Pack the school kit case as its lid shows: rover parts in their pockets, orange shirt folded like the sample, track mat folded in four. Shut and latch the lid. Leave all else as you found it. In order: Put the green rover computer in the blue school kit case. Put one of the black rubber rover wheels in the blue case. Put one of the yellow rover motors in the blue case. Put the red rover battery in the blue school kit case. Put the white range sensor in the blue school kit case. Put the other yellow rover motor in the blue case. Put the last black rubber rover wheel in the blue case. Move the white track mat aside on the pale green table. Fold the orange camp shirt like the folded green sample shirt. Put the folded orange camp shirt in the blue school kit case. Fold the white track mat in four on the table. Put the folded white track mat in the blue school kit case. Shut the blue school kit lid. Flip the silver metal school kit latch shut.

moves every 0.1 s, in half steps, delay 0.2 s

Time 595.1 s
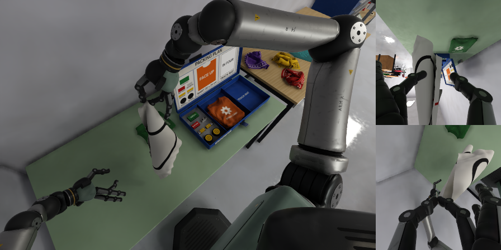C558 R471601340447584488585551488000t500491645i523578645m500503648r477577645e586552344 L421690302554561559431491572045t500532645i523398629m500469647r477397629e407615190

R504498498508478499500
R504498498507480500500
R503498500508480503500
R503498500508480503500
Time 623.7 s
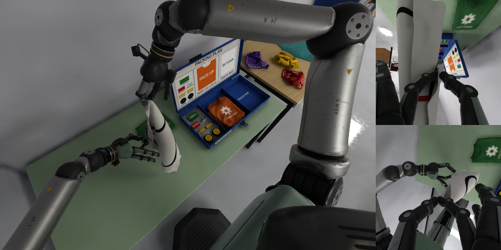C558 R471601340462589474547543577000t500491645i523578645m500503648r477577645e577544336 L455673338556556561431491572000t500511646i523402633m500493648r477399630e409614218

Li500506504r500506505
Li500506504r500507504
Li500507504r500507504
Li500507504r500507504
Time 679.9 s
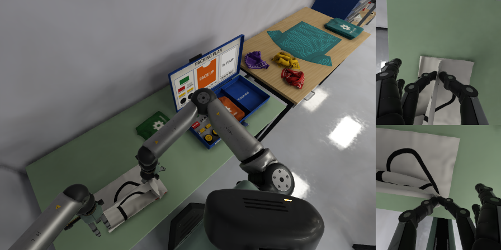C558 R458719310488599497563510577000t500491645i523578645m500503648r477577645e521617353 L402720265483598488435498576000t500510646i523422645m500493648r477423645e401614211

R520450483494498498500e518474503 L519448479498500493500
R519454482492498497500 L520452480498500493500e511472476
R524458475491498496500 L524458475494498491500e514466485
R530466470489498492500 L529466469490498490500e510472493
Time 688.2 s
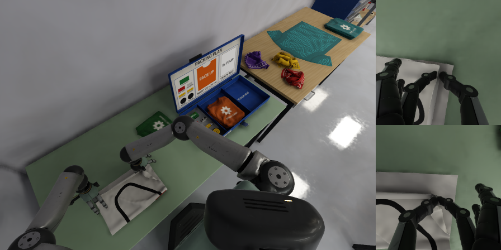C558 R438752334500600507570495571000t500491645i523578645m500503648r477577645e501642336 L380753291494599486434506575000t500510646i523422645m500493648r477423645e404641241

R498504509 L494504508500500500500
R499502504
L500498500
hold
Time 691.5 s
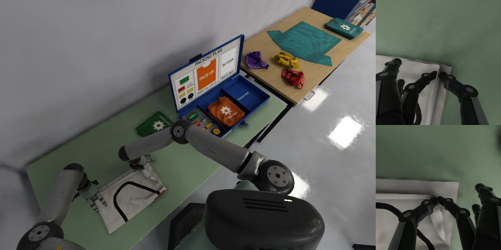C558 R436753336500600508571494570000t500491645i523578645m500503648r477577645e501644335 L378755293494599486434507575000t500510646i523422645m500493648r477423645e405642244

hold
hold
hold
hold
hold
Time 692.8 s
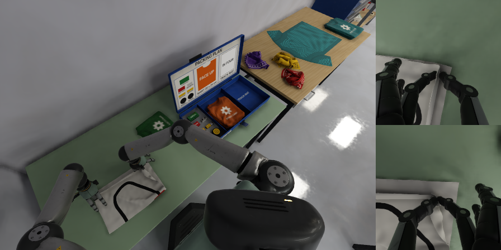C558 R436753336500600508571494570000t500491645i523578645m500503648r477577645e501644335 L378755293494599486434507575000t500510646i523422645m500493648r477423645e405642244

hold
hold
hold
hold
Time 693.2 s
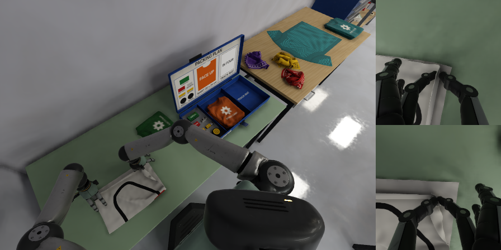C558 R436753336500600508571494570000t500491645i523578645m500503648r477577645e501644335 L378755293494599486434507575000t500510646i523422645m500493648r477423645e405642244

hold
hold
hold
hold
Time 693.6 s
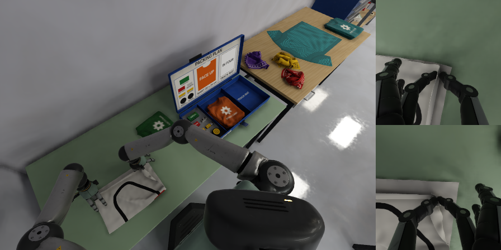C558 R436753336500600508571494570000t500491645i523578645m500503648r477577645e501644335 L378755293494599486434507575000t500510646i523422645m500493648r477423645e405642244

hold
hold
hold
hold
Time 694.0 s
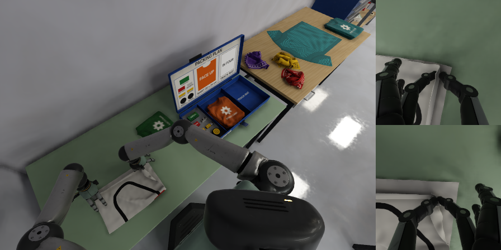C558 R436753336500600508571494570000t500491645i523578645m500503648r477577645e501644335 L378755293494599486434507575000t500510646i523422645m500493648r477423645e405642244

hold
hold
hold
hold
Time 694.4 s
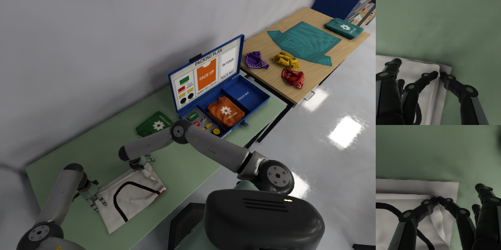C558 R436753336500600508571494570000t500491645i523578645m500503648r477577645e501644335 L378755293494599486434507575000t500510646i523422645m500493648r477423645e405642244

hold
hold
hold
R501500506 L503500500
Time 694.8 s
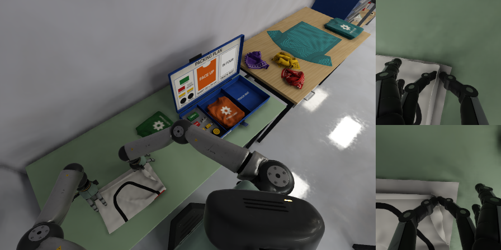C558 R436753336500600508571494570000t500491645i523578645m500503648r477577645e501644335 L378755293494599486434507575000t500510646i523422645m500493648r477423645e405642244

R497500510e494518491 L502502501
R494500511e494522488 L500502500
R496502512e492520487 L500502500
R494502511 L502502501
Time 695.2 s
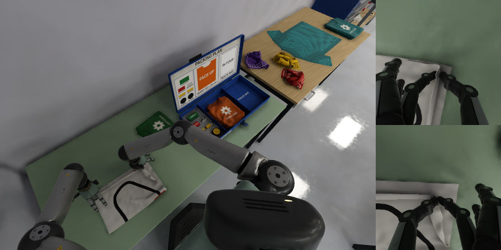C558 R435754338500600508571494570000t500491645i523578645m500503648r477577645e500647334 L378755293494599486434507575000t500510646i523422645m500493648r477423645e405643245

R497500510m500474484r500501500 L503502500
R501500508500498500500t500510495i500506497m500484490r500507497
R505500504t500497498i500517491m500503496r500517491
R508498503t500488500i500519488m500516499r500519489
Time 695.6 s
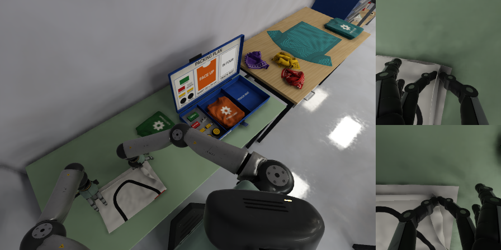C558 R433754340500600508571494570000t500491645i523578645m500503648r477578645e500648333 L378756294494599486434507575000t500510646i523422645m500493648r477423645e406644245

R508498503t500486500i500515490m500518499r500518487 L501498498
R506498502t500486501i500510492m500517500r500510492
R506498499t500494500i500506495m500507500
R507498500r500502498
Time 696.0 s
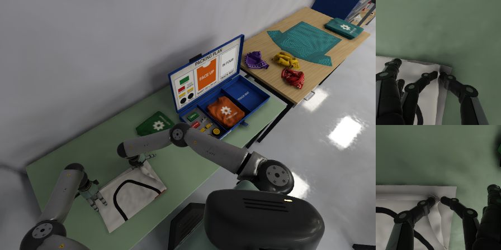C558 R434754341500600508570494571020t500480645i523599633m500518646r477599632e500648333 L378756294494599486434507575000t500510646i523422645m500493648r477423645e406644245

R506496502t500501500i500503497m500499500
R506496502
R506496502t500497500m500503500
R506486502t500494500m500506500
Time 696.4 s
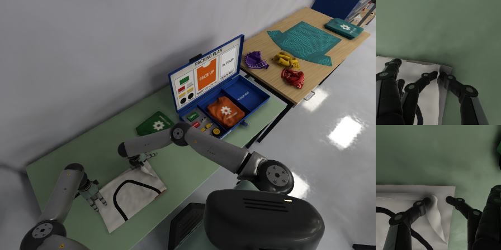C558 R434754341500600508570494571028t500477645i523600631m500522646r477602629e501647334 L378756294494599486434507575000t500510646i523422645m500493648r477423645e406644245

R506474502
R505470504
R505470504
R505468504
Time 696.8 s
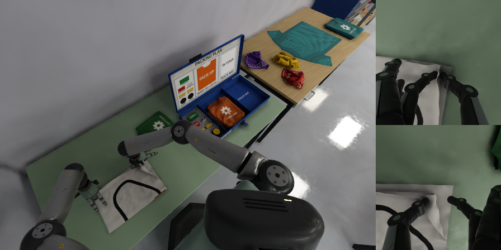C558 R435751342500600508570494571037t500472645i523600631m500527646r477602629e502644336 L378756294494599486434507575000t500510646i523422645m500493648r477423645e406644245

R505472504
R504482501
hold
hold
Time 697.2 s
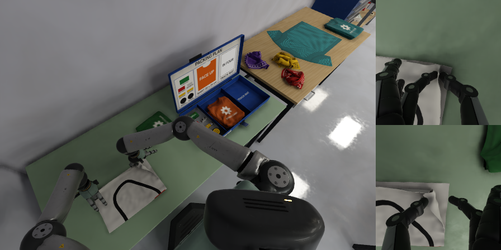C558 R435745343500600508570494571039t500471645i523600631m500528646r477602629e502641338 L378756294494599486434507575000t500510646i523422645m500493648r477423645e406644245

hold
hold
hold
hold
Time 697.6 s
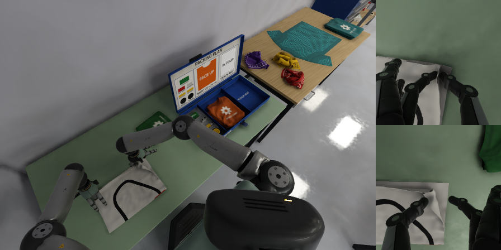C558 R435744343500600508570494571039t500471645i523600631m500528646r477602629e502641338 L378756294494599486434507575000t500510646i523422645m500493648r477423645e406644245

hold
hold
hold
hold
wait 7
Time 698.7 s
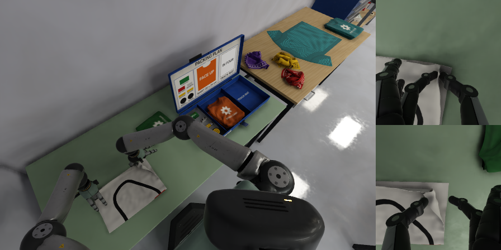C558 R435744343500600508570494571039t500471645i523600631m500528646r477602629e502641338 L378756294494599486434507575000t500510646i523422645m500493648r477423645e406644245

hold
hold
hold
hold
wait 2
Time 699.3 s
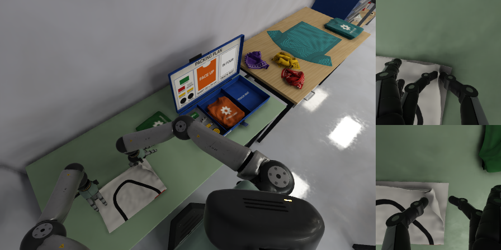C558 R435744343500600508570494571039t500471645i523600631m500528646r477602629e502641338 L378756294494599486434507575000t500510646i523422645m500493648r477423645e406644245

hold
hold
hold
hold
hold
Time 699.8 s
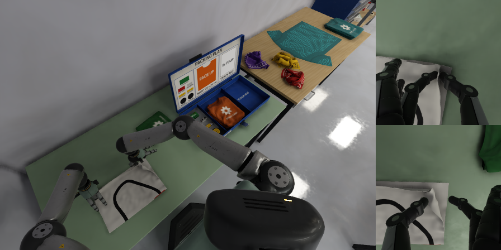C558 R435744343500600508570494571039t500471645i523600631m500528646r477602629e502641338 L378756294494599486434507575000t500510646i523422645m500493648r477423645e406644245

hold
hold
hold
hold
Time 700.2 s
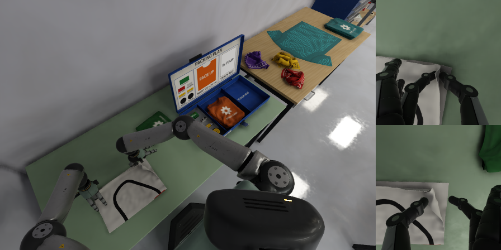C558 R435744343500600508570494571039t500471645i523600631m500528646r477602629e502641338 L378756294494599486434507575000t500510646i523422645m500493648r477423645e406644245

R497502488500500497500t500501500i500502498m500499500
R490504477t500505500m500496500
R486506472501502498500
R486506472501502498500t500505500m500496500
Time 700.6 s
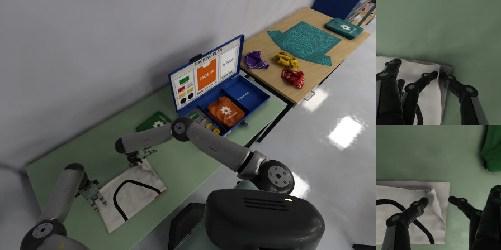C558 R434745340502600507570494571037t500472645i523600632m500527646r477602629e500642334 L378756294494599486434507575000t500510646i523422645m500493648r477423645e406644245

R488504473t500505500m500496500
R487504475t500505500m500496500
R488506476501500498500t500505500m500496500
R488506473t500505500m500496500
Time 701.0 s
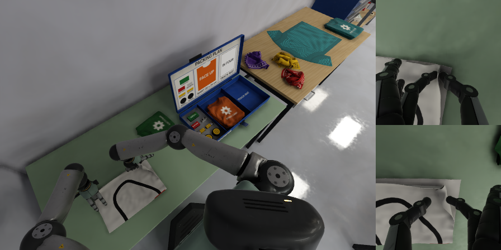C558 R430747335503600508571493570026t500478645i523600632m500522646r477602629e496644327 L378756294494599486434507575000t500510646i523422645m500493648r477423645e406644245

R488504473501500498500t500504500m500496500e481532448
R496502482t500504500m500496500e488530463
R503500492t500504500m500496500
Rt500504500m500496500
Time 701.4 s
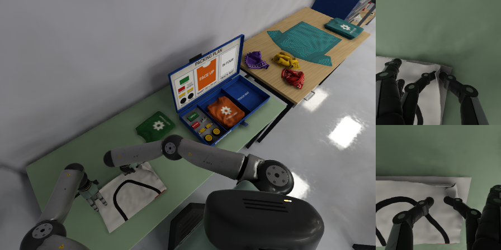C558 R426748329504600508570491570017t500483645i523600632m500517646r477602629e493649318 L377756294494599486434507575000t500510646i523422645m500493648r477423645e406644245

Rt500504500m500496500
Rt500504500m500496500
Rt500504500m500496500
Rt500504500m500496500
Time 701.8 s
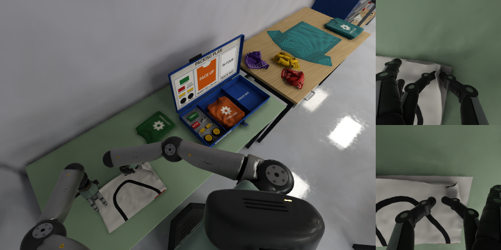C558 R426748330504600508571491570008t500487645i523600632m500512646r477602629e493649318 L378756294494599486434507575000t500510646i523422645m500493648r477423645e406644245

R506496499t500504500m500496500
Rt500504500m500496500
R506496499t500504500m500496500
Rt500501500m500499500
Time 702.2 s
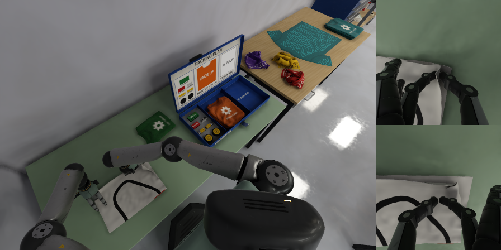C558 R426748329504600509571491570000t500491645i523600632m500509646r477602629e493649318 L378756294494599486434507575000t500510646i523422645m500493648r477423645e406644245

Rt500505498i500502498m500492497r500498502
Rt500510495i500499501m500484492r500494505
Rt500516492i500496503m500477487r500494505
Ri500494505m500477487r500494505
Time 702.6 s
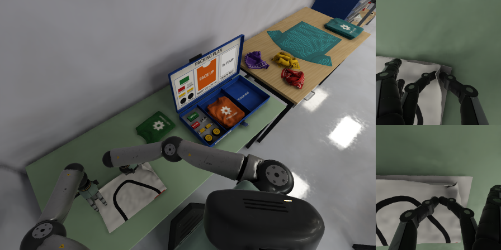C558 R426748329504600509571491570000t500493645i523599633m500506646r477600631e493649318 L378756294494599486434507575000t500510646i523422645m500493648r477423645e406644245

Ri500494505r500494505
Ri500493505r500493505
Ri500495503r500493505
Rr500494504
